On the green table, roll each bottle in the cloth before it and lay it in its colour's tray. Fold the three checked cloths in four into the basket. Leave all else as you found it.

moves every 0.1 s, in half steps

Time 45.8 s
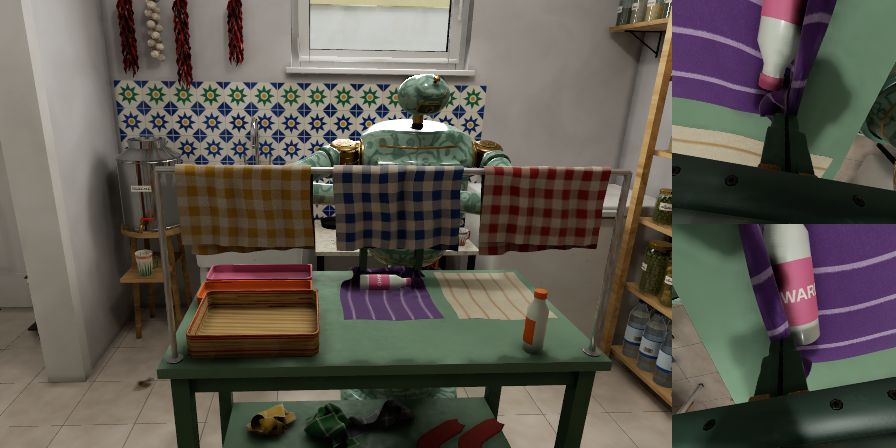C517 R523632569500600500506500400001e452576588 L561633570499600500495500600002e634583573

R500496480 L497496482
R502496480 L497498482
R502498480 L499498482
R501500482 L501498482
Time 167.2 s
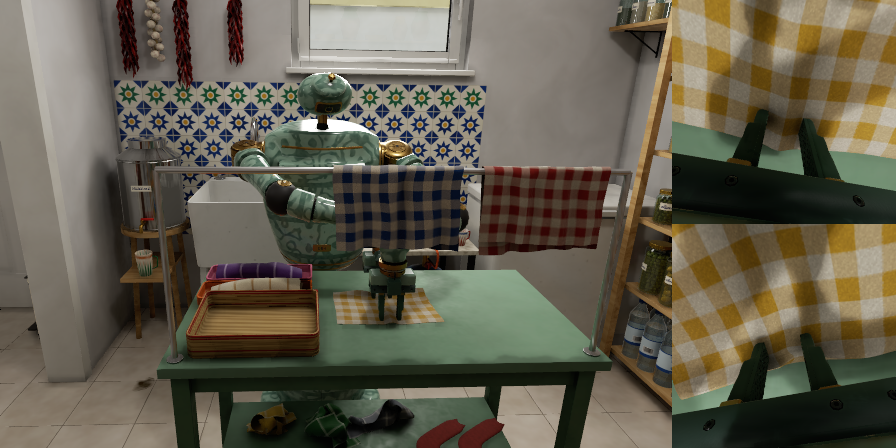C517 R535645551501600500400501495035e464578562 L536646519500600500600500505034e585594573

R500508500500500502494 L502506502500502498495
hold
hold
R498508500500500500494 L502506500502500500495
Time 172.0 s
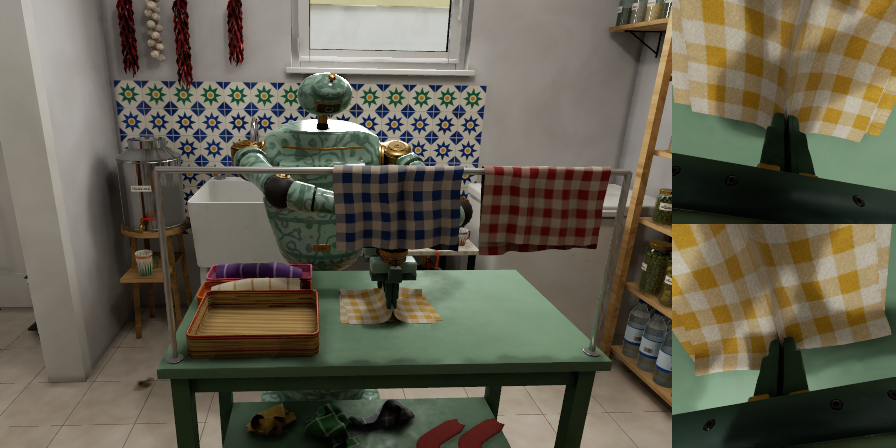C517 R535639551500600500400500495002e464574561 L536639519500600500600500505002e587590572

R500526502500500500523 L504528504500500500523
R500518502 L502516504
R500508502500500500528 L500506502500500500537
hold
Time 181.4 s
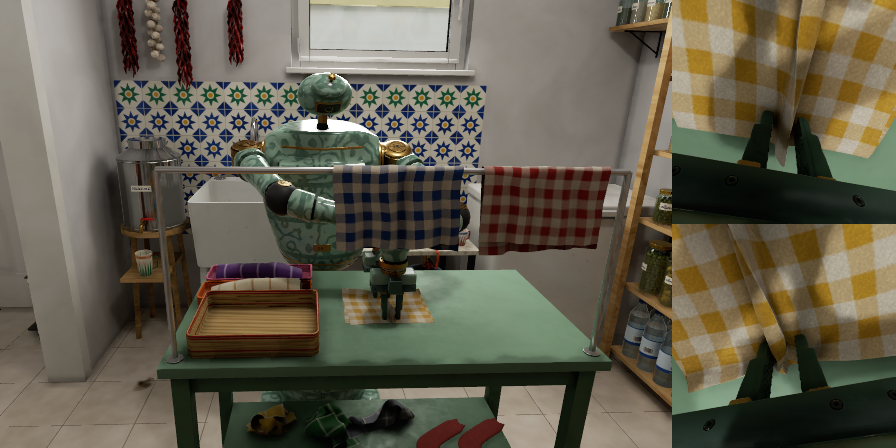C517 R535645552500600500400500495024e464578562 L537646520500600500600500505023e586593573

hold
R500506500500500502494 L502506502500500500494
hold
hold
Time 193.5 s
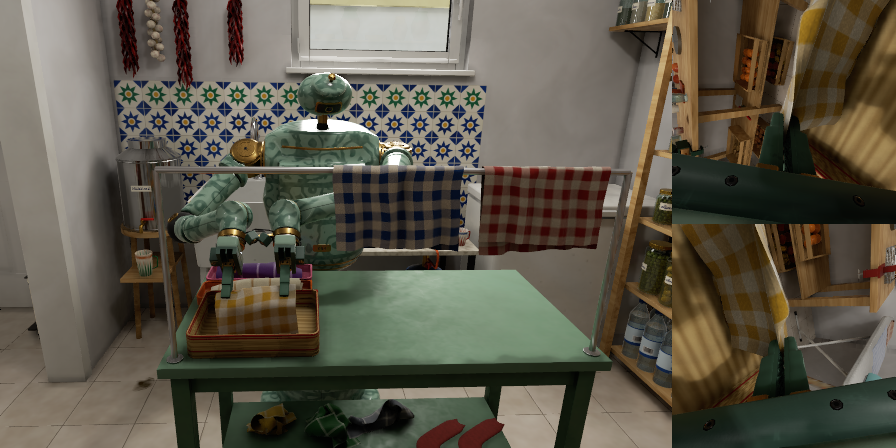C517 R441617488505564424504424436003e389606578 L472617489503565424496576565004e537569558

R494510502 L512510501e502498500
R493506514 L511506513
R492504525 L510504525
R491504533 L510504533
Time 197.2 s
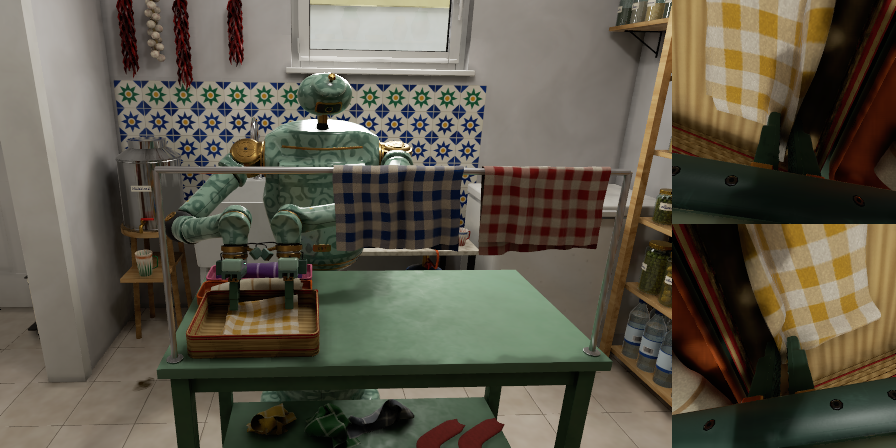C517 R439640518501596473505473404009e386606581 L471639520501596473495527596010e538578560

L500500502500500500500
L500500500500500500505
hold
hold
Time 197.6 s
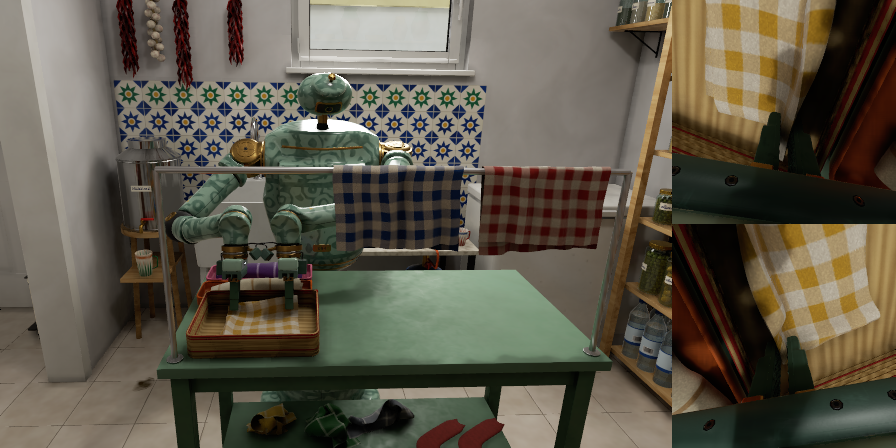C517 R439639518501596473505473404009e386606581 L471639520502596473495527596009e538578560

hold
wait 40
R500498500500500500509 L500498502500500500509
hold
R500496500 L500496500
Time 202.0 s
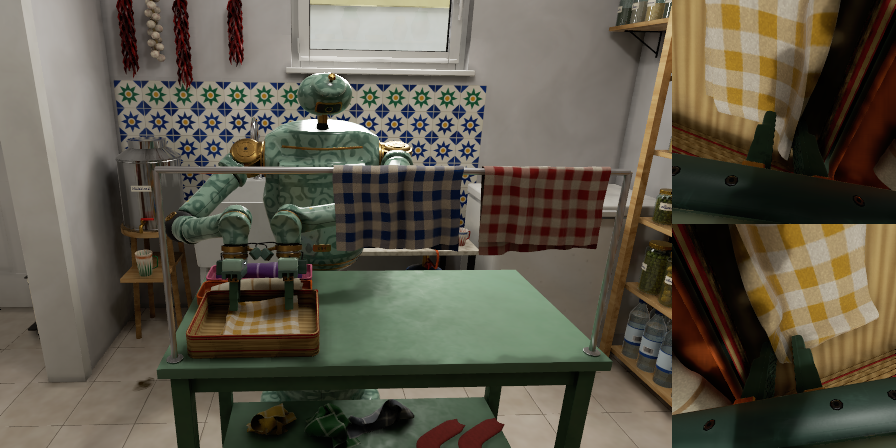C517 R439639518501596473505473404018e386606581 L471639520502596473495527596018e538578560

R500490504 L502488502
R500482506 L502480506e504482496
R501472510 L499472510
R501464512 L499466512
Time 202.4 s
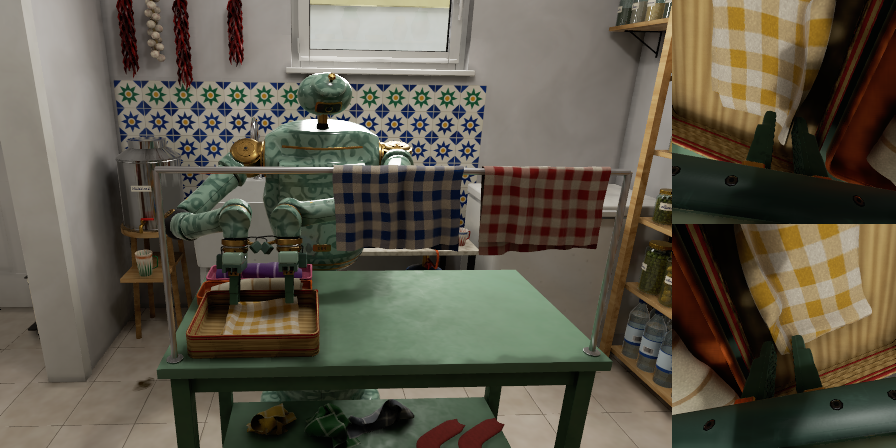C517 R439635519501596473505473404018e385604580 L471634521502596473495527596018e539575559

R499460512 L499462512
R499460510498500500504e492482493 L499460512498500500504
R501456508496500498500e492484493 L503454508496500500500
R506452506494500500504 L510452507494500500503
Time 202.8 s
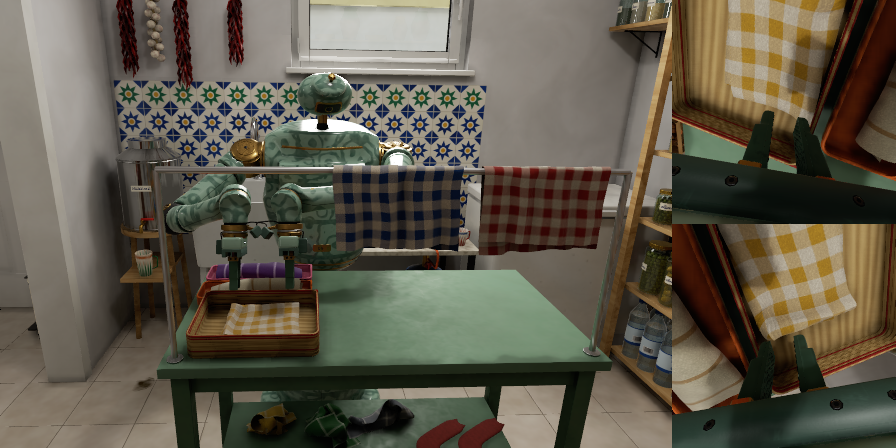C517 R439627521502596471505471404022e383600579 L472626523502596471495529596022e541569558

R508448505492500499500 L516448505492500499500
R510448505490500499504 L520448505490500499505
R510454503490500499500 L518456505490500499500
R508464503492500499500 L514464503492500499500
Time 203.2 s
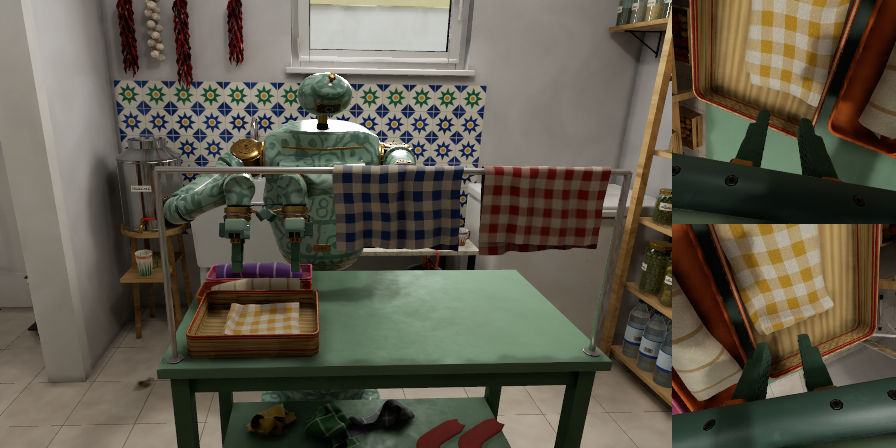C517 R441615522502593464505464407030e382594576 L476615524502593464496536593030e546562557

R504482500 L508480501
R502494500
hold
hold
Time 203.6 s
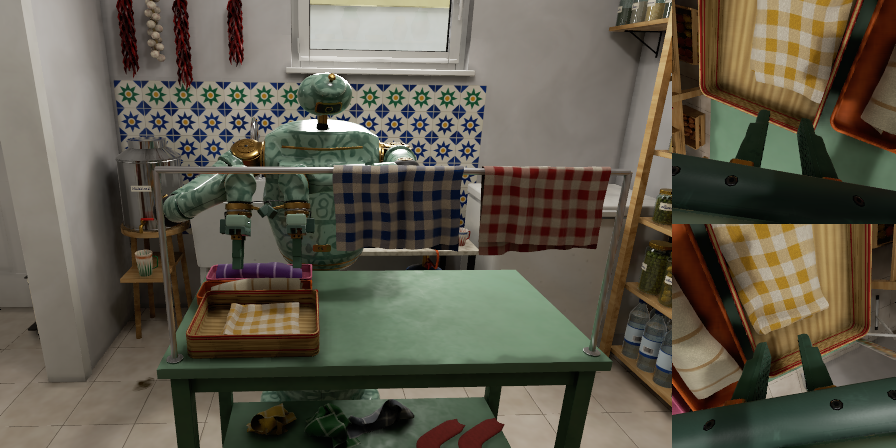C517 R441613522502593463505463407030e382592575 L476613524502593463495537593030e547560557

R510482497496500500500 L512482499496500500500
R523462492492500499503 L527462494492500499503
R533450490490500499500 L537450491490500499500
R535444491490500499500e526470470 L539444491490500499503
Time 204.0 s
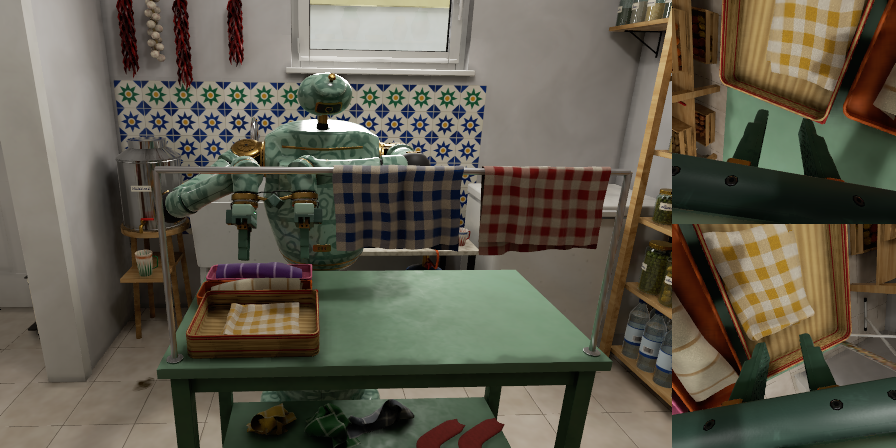C517 R446605521502591458505458410033e384588571 L482605523502590457496543590035e552556557

R537438489490500499500e529464466 L541438489492500499500
R539432487490500499504e531454464 L545434489492500499500
R543428487492500499500e535446465 L549430490492500499500
R545426487492500499500e539442467 L551426488490498499504
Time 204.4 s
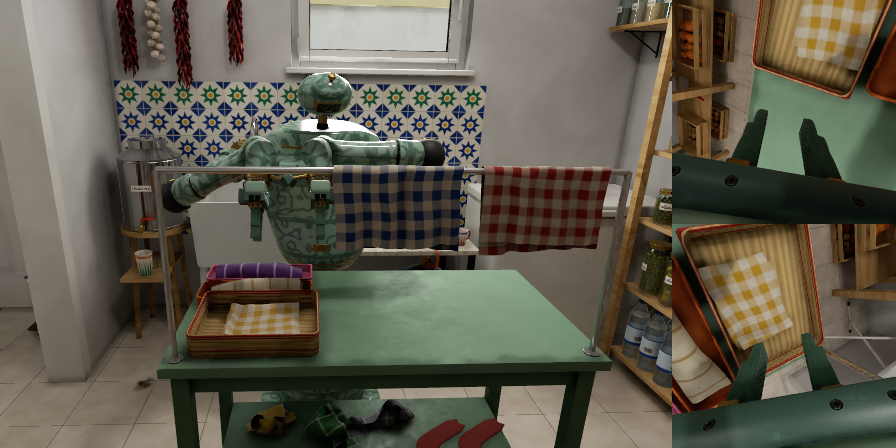C517 R455590518502588452505452413037e391578563 L492590520502587452496548587039e561547560

R547424486490500499500e540442469 L553424486490498499500
R547424486490500499503e540436473 L553426486492500499500
R547426484490500499500e542436477 L553428486492500499500
R547428484490500499500e546444481 L555430486492500497503
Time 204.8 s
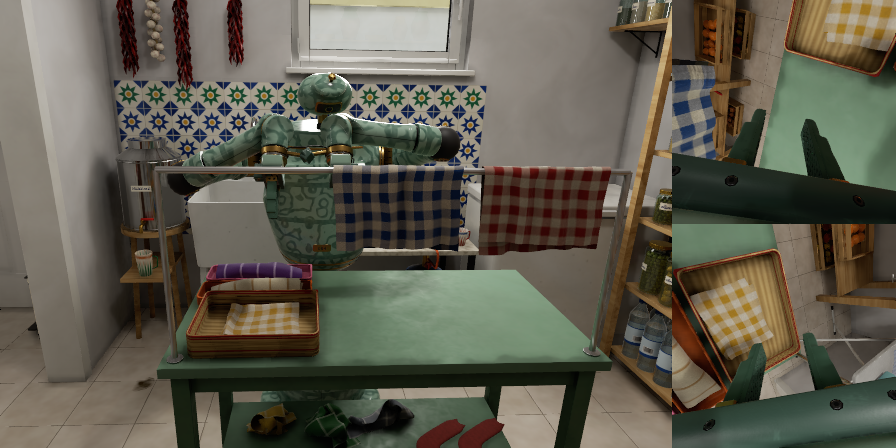C517 R466574514502584446504446416040e400564557 L504574516503584446496554584042e571540564

R547432484490500499500e545448485 L553432484490500499500
R547436484490500499504e541444491 L551436484490500499500
R545442483490500499500e541454493 L551444484492500499500
R544448481490500497500 L550448482492500499500
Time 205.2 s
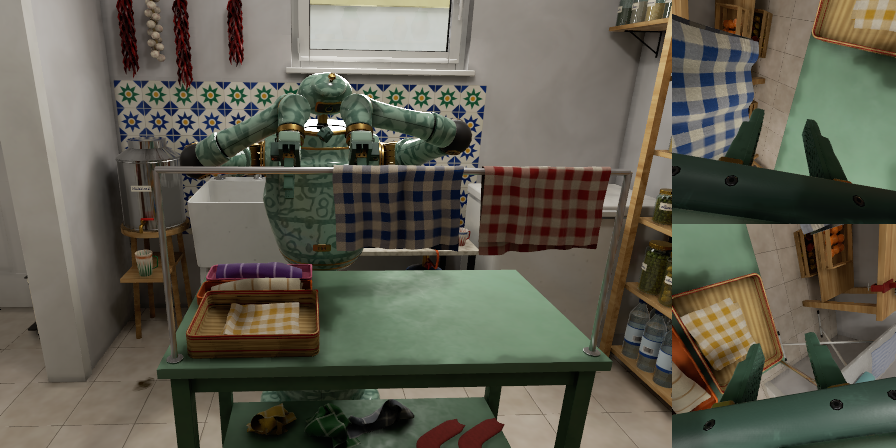C517 R476560511502580440504440420044e410552555 L516560513503580440496560580042e580536568

R544456479492500497500 L548456480492500499500
R544458475492498499500 L548458476492498499503
R546460471492498499500 L550460472492498499500
R546462469492500499500 L550462470492500499500
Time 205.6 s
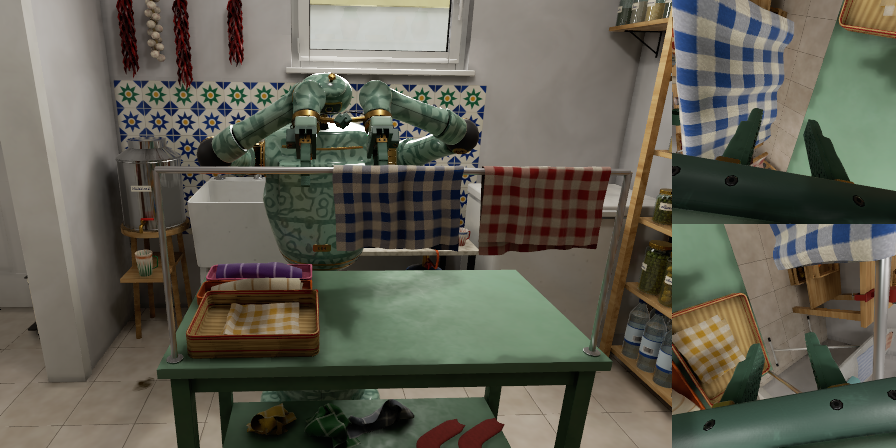C517 R486551504503577436504436423044e422548553 L527551507503577436496564576045e585535571

R547464465492500499500 L553464466494500500500
R549464464492500499500 L553464464494500500500
R547466461492500499500 L551466462492500499500
R547466461492500499500 L551468462492500499500
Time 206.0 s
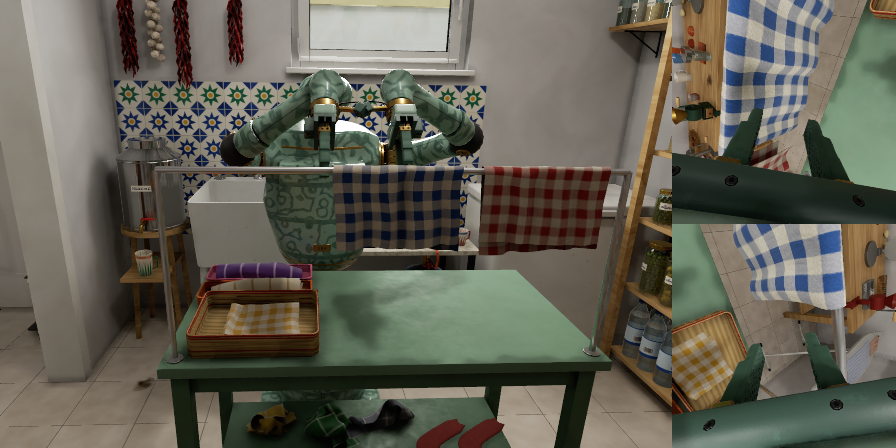C517 R497544496503574433504433426044e437545554 L539544498503573432496568573045e589537573

R543468463490500499500 L547470463492500499500
R541472465490500499500 L545472467492500499500
R537474467492500499500 L538474471492500499500
R532476470492500499500 L534478472492500499500
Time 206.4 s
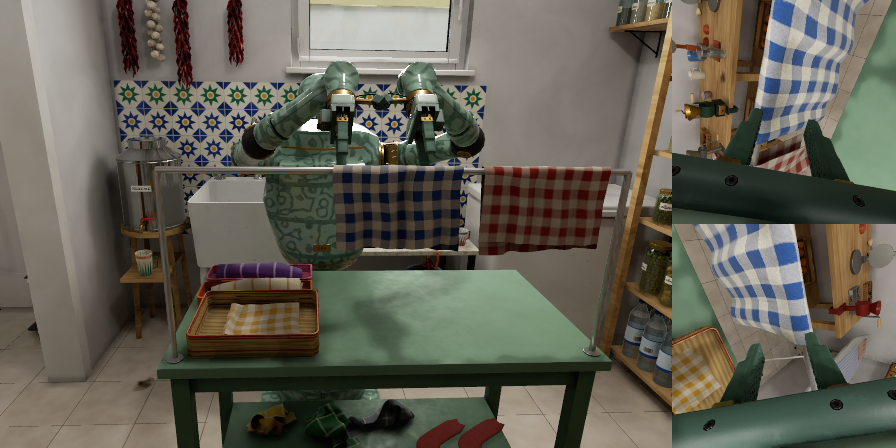C517 R505539489503571429504429429044e450540558 L547538491503570429496571570045e590538573

R526480478490498499500 L528480478492500499500
R519484483492498499500 L521484484494498500500
R509490489 L511490491
hold
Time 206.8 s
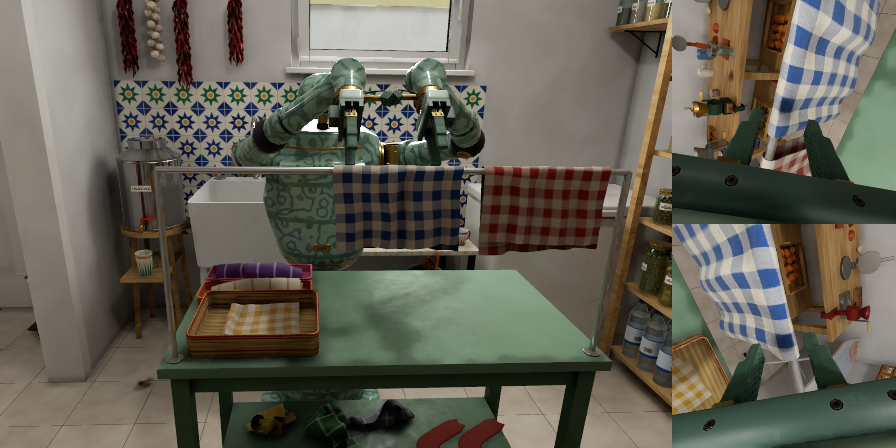C517 R510535485504568426504426433044e457536562 L552535487504568426496574567045e590539573

hold
R498500502498500500500
hold
R500498502
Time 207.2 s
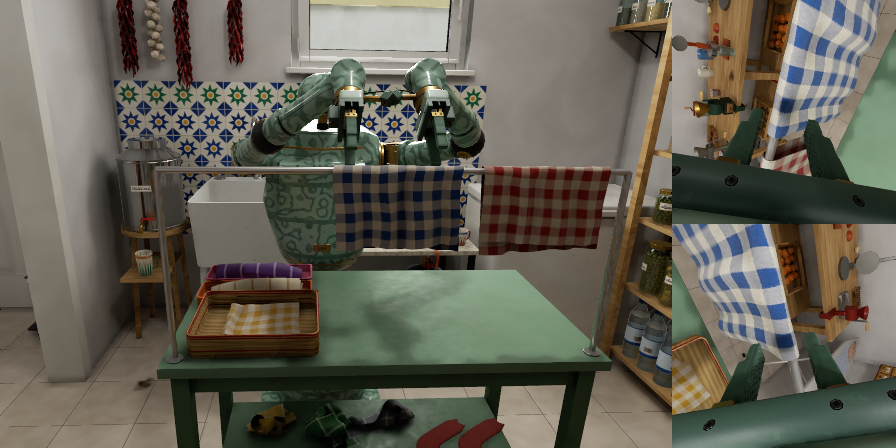C517 R509535485504567426504426433044e456536561 L552535487504567426496574567045e590539573

R500498500 L500500502
R500504496 L500504496
R501510490 L501510488
R501514482 L499514482
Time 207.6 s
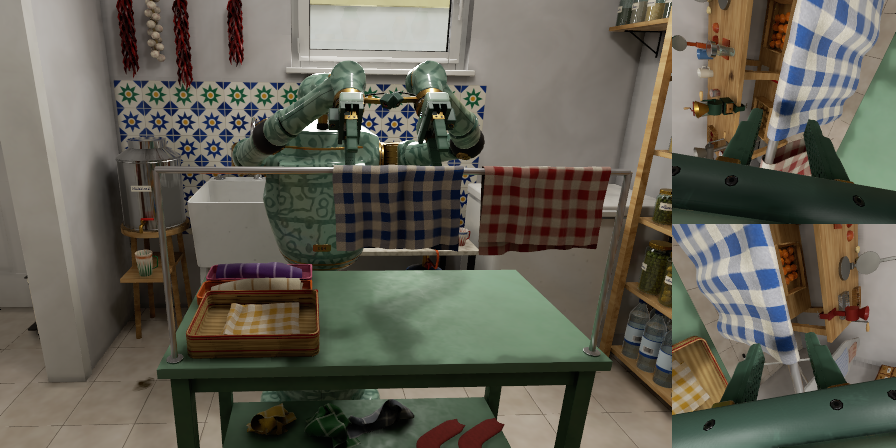C517 R510537483504567426504426433044e457537562 L552537485504567426496574567045e590540572

R500518478 L500516480
R502518480 L502518478
R502518480 L500518478
R502518480 L500516480
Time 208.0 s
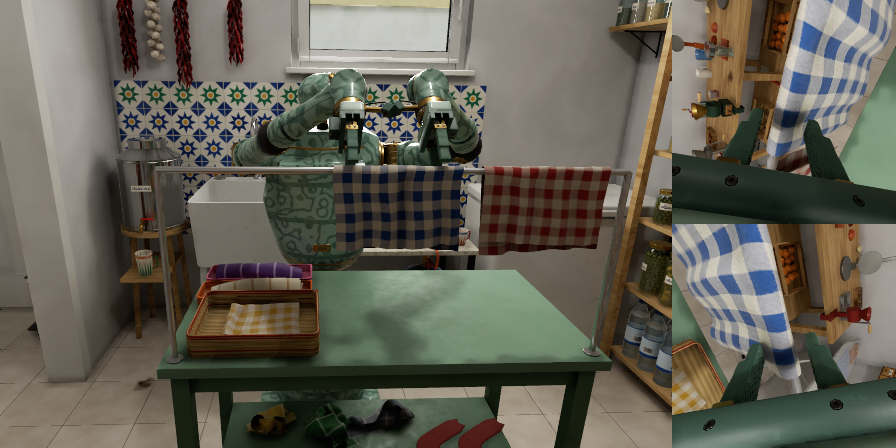C517 R510541478504567426504426433044e460537563 L552541480504567426496574567045e588542570

R499516482 L501516482
R499510488 L501510488
R501506492 L498506494
L500502498
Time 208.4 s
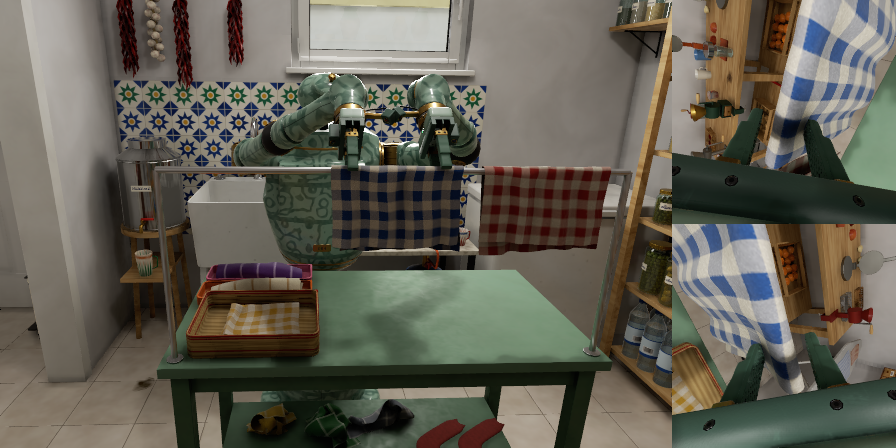C517 R510544475504567426504426433044e462538564 L553544477504567426496574567045e586543569

hold
hold
R498498502500500500497 L498498502500502500497
hold
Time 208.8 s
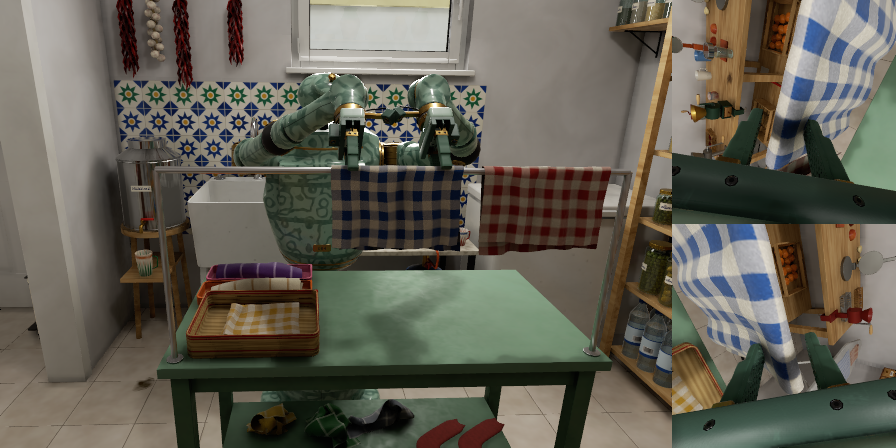C517 R510544475504567426504426433044e463538564 L553543477504567426497574567045e587544569

hold
R500500502500500500497 L500500500498498500497
hold
R500498500500500500497 L500498502500500500497
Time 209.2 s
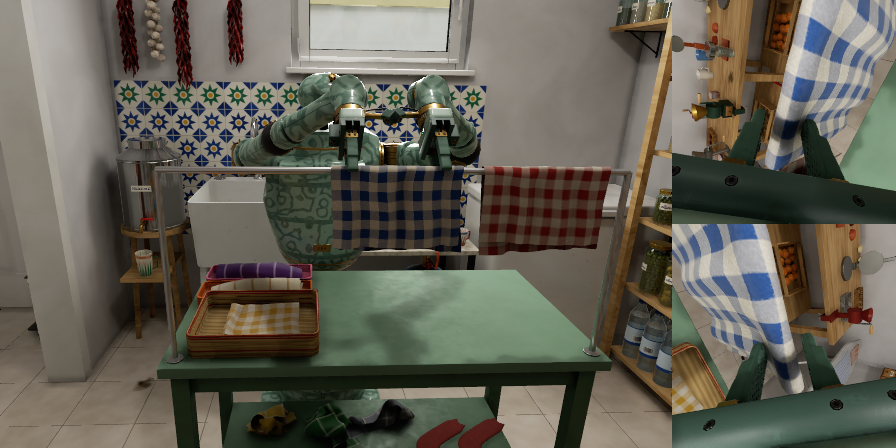C517 R510544475504567426504426433035e462538564 L553544477504567426496574567036e587544569

hold
R500498502500500500497 L500498502500500500497
hold
R498498502500500500497 L498500502500500500497
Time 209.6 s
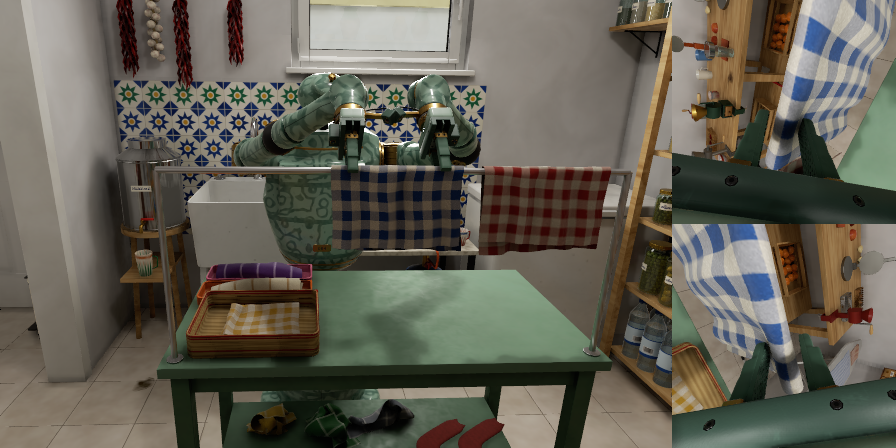C517 R510544475504567426504426433029e463537564 L553544477504567426496574567030e587544569

R500498502 L500498502
R500498502500500500497 L500498502500500500497
hold
R500500502500500498497 L500498502500500500497
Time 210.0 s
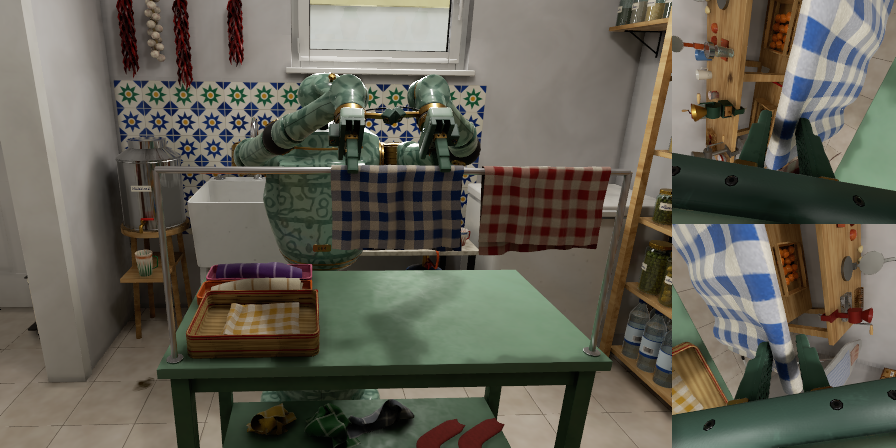C517 R510544475504567426504426433023e463537564 L553543477504567426496574567024e587544569

hold
R498498500500500500497 L500498500500500500497
hold
R500498502500500500497 L500498502500500500497
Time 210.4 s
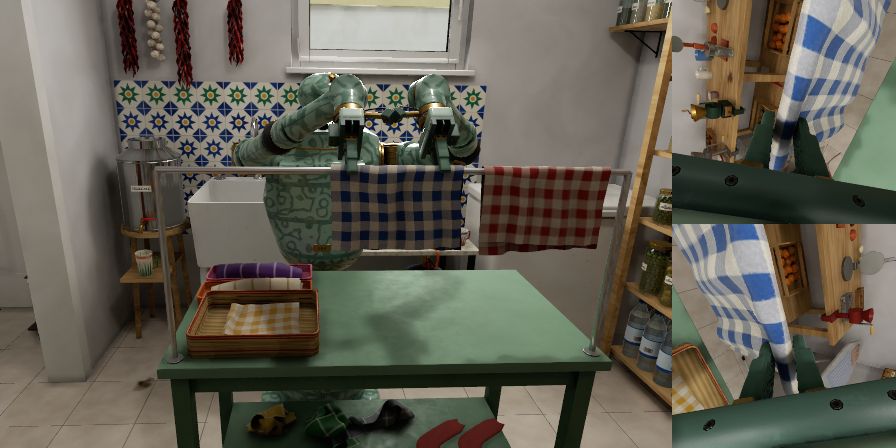C517 R510544475504567426504426433020e463537564 L553543477504567426496574567021e586544569

hold
R500500502500500500497 L500500502500500500497
hold
L500500500500500498497
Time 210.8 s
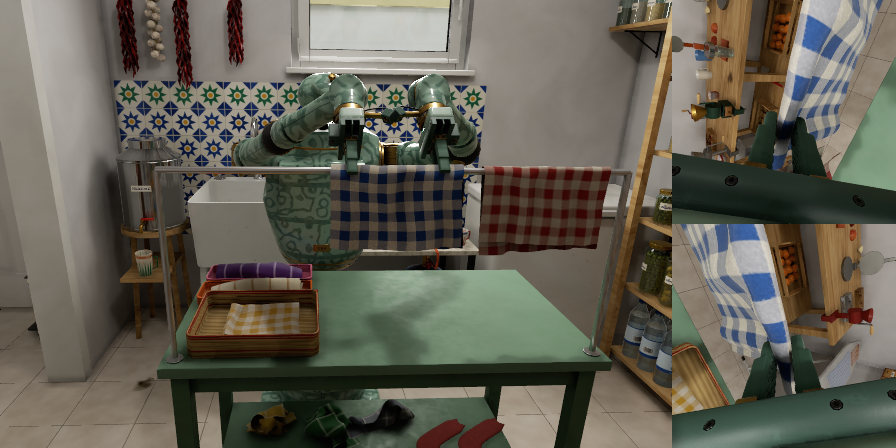C517 R510544475504567426504426433017e463537564 L553543477504567426496574567016e587544569

hold
L500500500500500500500
hold
hold
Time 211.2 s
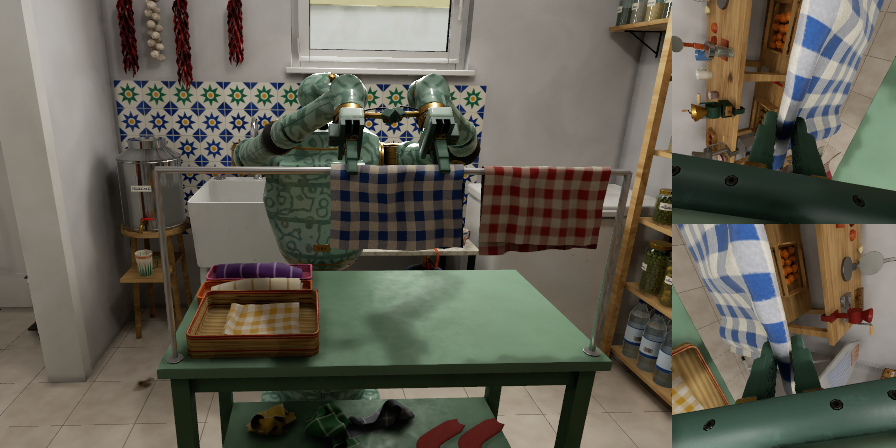C517 R510544475504567426504426433017e463537564 L553543477504567426496574567016e586543569

hold
hold
hold
hold
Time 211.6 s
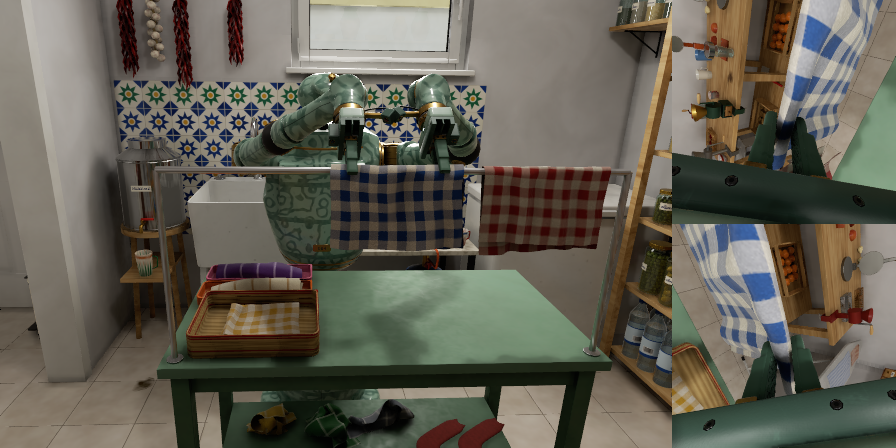C517 R510544475504567426504426433017e463537564 L553543477504567426496574567016e586543569

hold
hold
R500498504 L500498504
R500494506 L500494506
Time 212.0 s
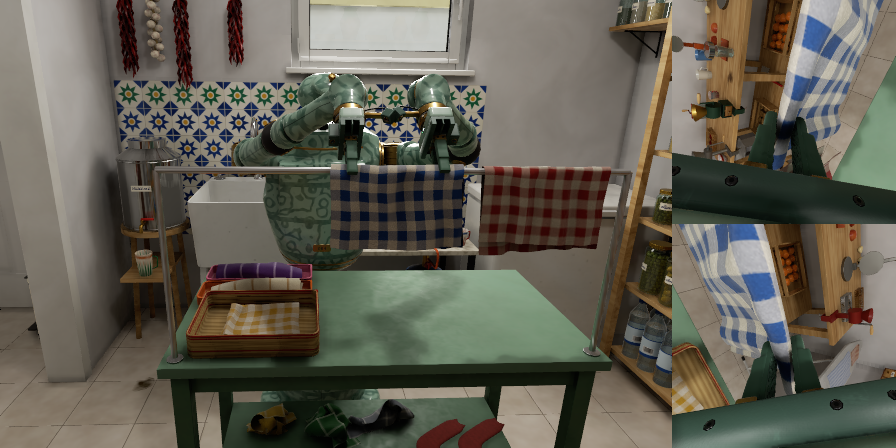C517 R510544475504567426504426433017e462537564 L553543477504567426496574567016e587543569

R499492510 L499492508
R499490512 L499490512
R499490512 L497488512
R499490512 L497488512
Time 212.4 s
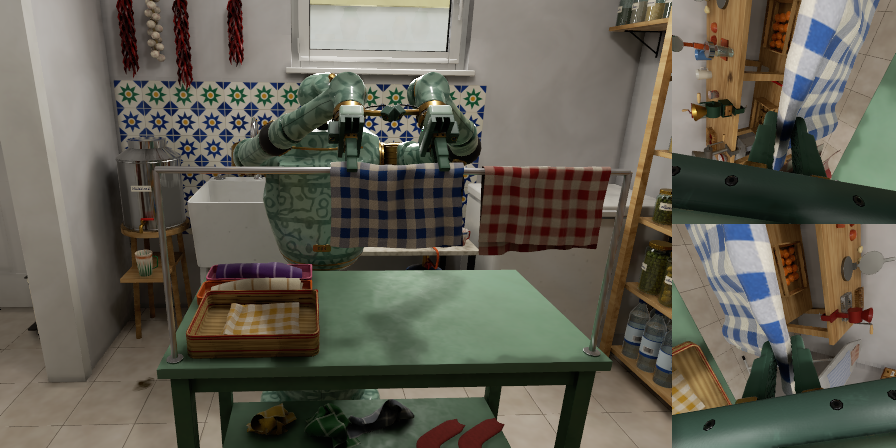C517 R510543476504567426504426433016e461538563 L553542478504567426497574567016e587543569

R499490510 L497488512
R499492510 L499490512
R499490510 L499490510
R499492510 L499492510
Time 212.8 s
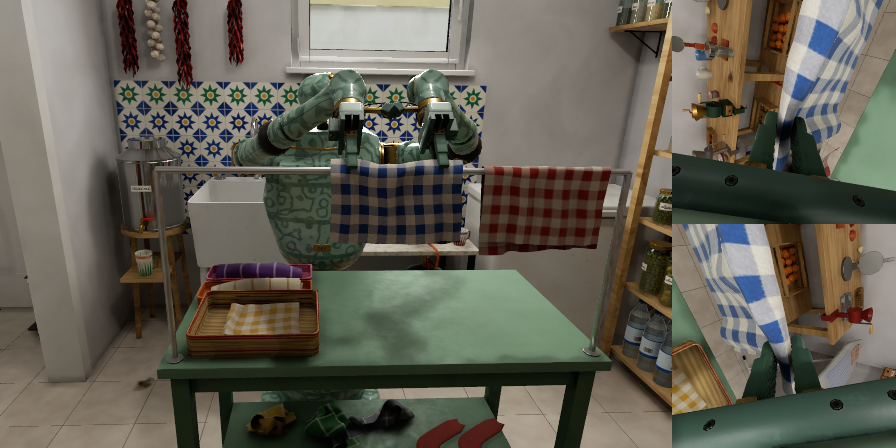C517 R510541478504567426504426433016e460537563 L552541480504567426497574567016e587542570

R499492508 L499492510
R499494508 L500494506500500500497
R499494508 L500496504
R500496506500502500497 L500496506500500500497
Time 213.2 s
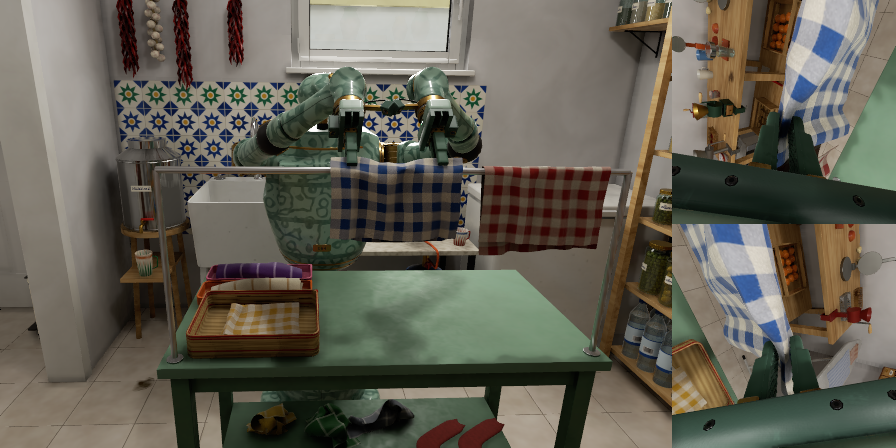C517 R510540479504567426504426433014e459537562 L552540481504567426497574567008e588542570

R500496504 L500494506
R500494506 L500494506500500500497
R499492508500500500497 L499494508
R499494508 L499496508
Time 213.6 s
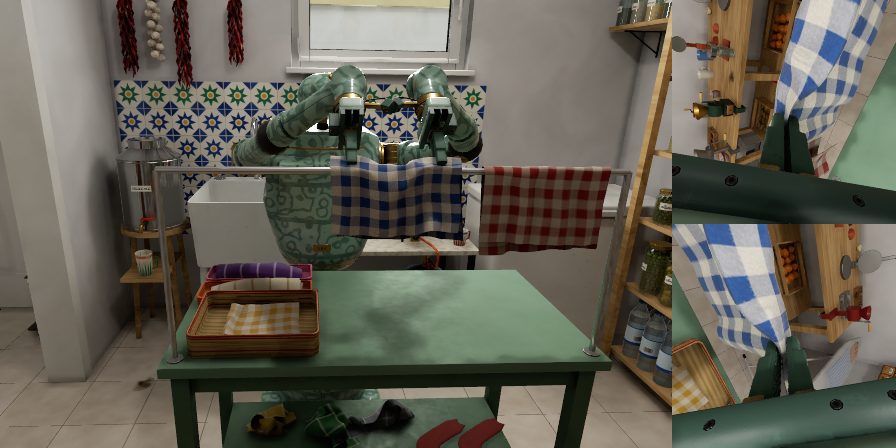C517 R510539480503567426503426433008e459537563 L552539482504567426497574567002e588541571

R499492508500500500497 L499492508
R499492508 L499492508
hold
hold
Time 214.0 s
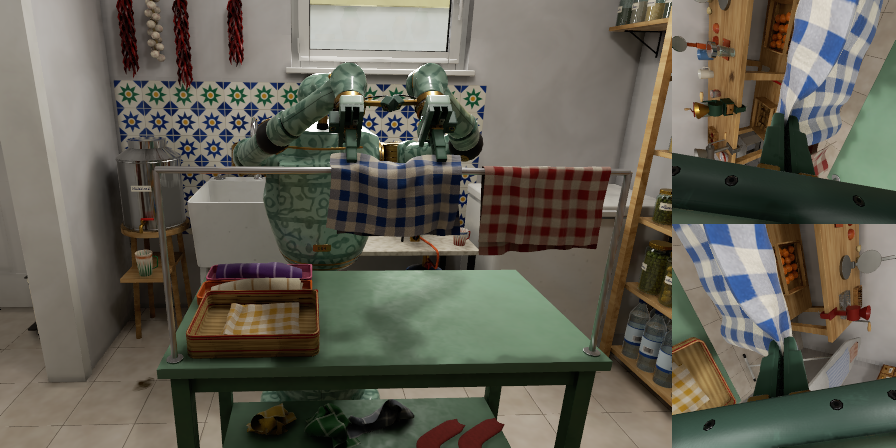C517 R510538481503567426503426433003e459537563 L552538483504567426497574567002e589541571

hold
L498498502
hold
hold
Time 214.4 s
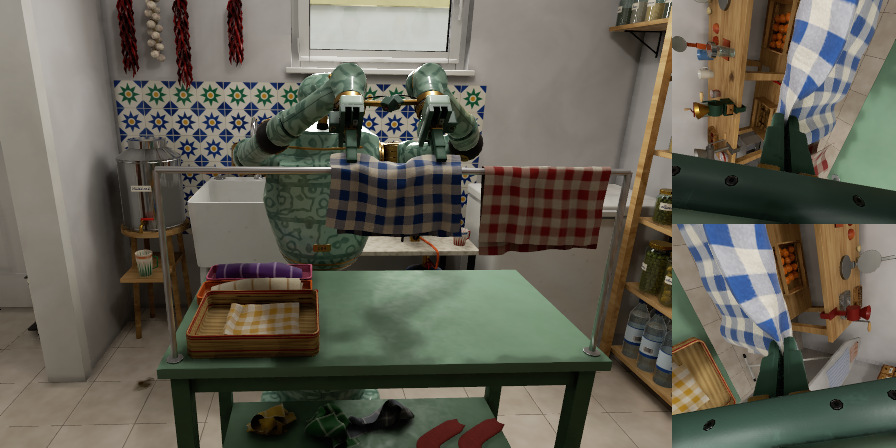C517 R510538481503567426503426433003e459537563 L552538483504567426497574567002e589540571

hold
hold
hold
hold
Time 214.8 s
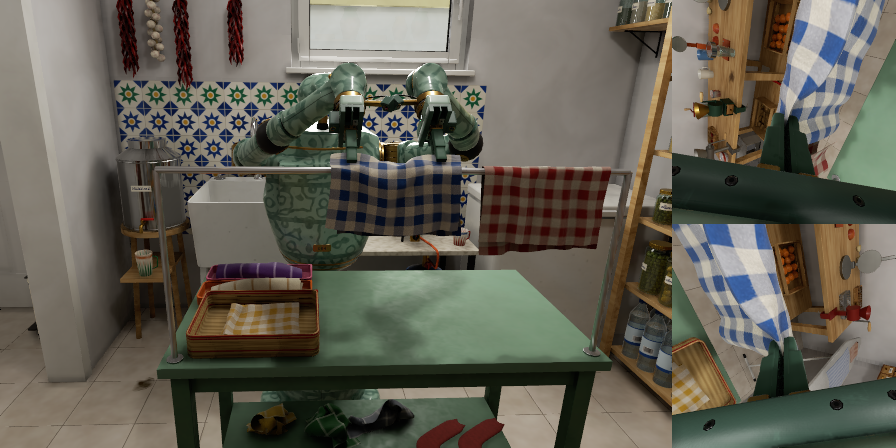C517 R510538481503567426503426433003e459537563 L552538483504567426497574567002e589540571

hold
hold
hold
hold
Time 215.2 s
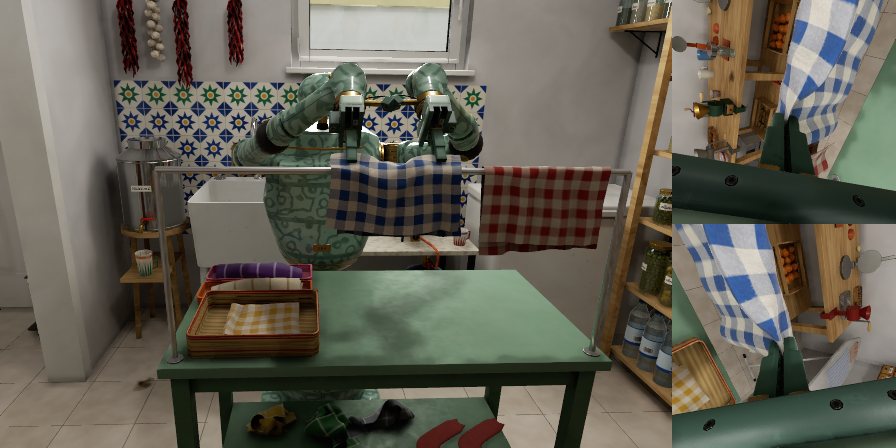C517 R510538481503567426503426433003e459537563 L552538483504567426497574567002e589540571

hold
hold
hold
hold
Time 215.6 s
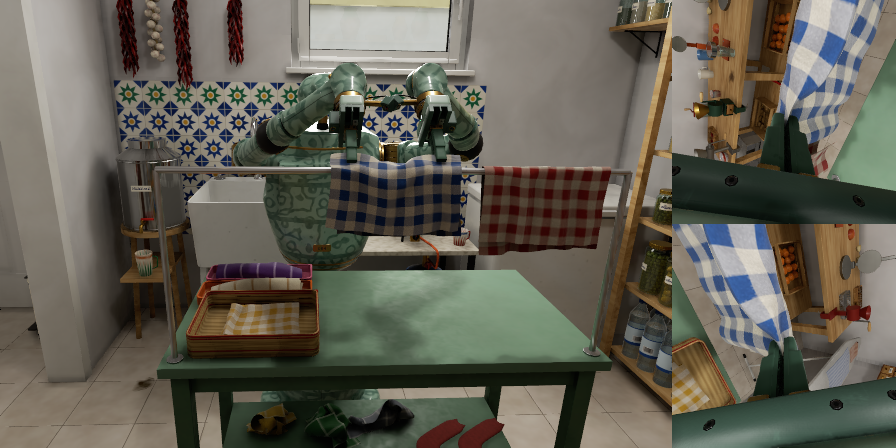C517 R510538481503567426503426433003e459537563 L552538483504567426497574567002e589540571

hold
hold
hold
hold
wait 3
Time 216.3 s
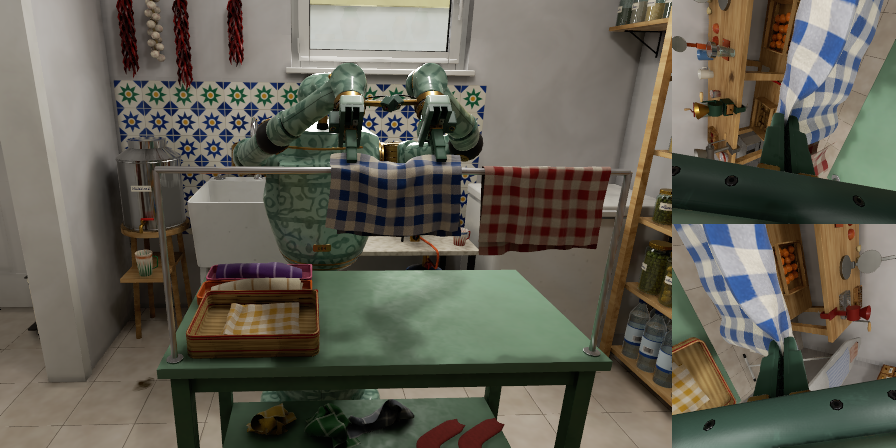C517 R510538481503567426503426433003e459537563 L552538483504567426497574567002e589540571

R497490508496500500497 L499490508496500500497
R497480514494500500500 L501480516494500500500
R495474520494500500500 L500472520494500500500
R496468524494500500504 L500470522494500500504
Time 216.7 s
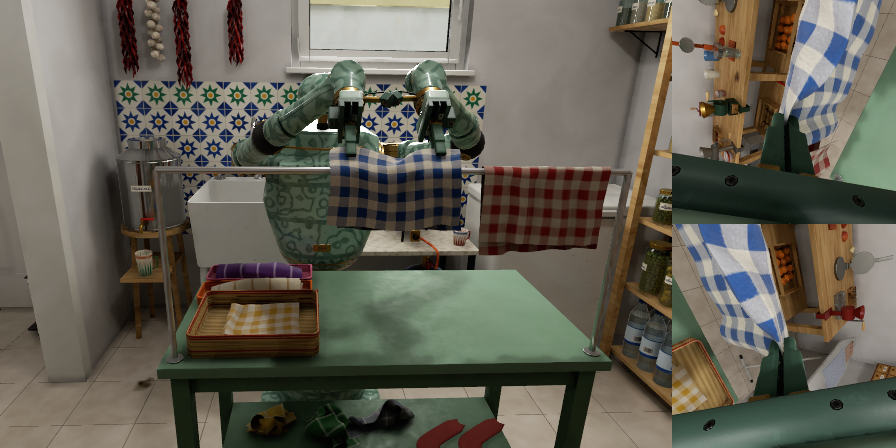C517 R509534484504565424503424435002e456537561 L552534486504565424497576564002e590540573

R496466524494500500500 L502468524494500500500
R496466526494500500500 L502466526494500500500
R496468528492500499500 L500468528494500500500
R496470528492500499500 L500470530494500500500
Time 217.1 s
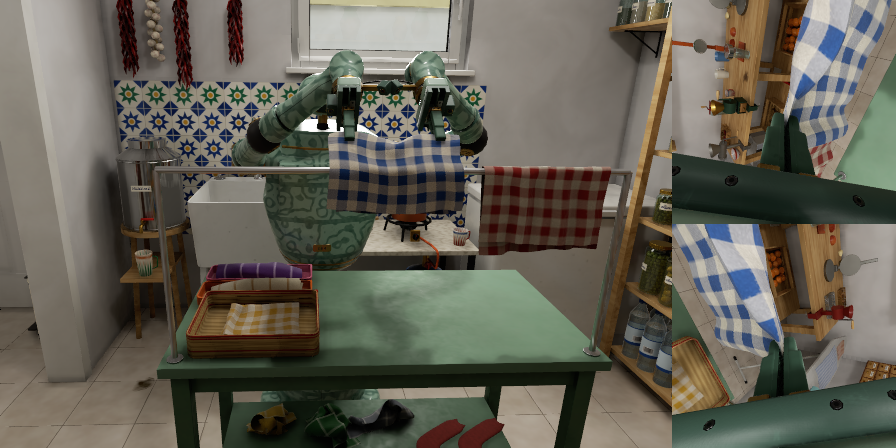C517 R508527489504560420503420440002e453536560 L553527491504561421497579561002e593537575

R496476528494500500500 L500474530494500500500
R498480530496500500500 L502482530494500500500
R498486532496500500500 L502486532496500500500
R497490536 L499490536
